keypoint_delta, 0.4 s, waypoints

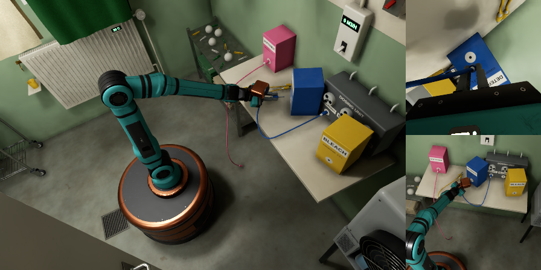R 174 1010 907, 96 28 -1, 12 -38 92, 14. Base. Camera 1888, -15 80 57, 98 19 0

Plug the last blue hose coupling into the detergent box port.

R522520507499497500497512475 B500500500
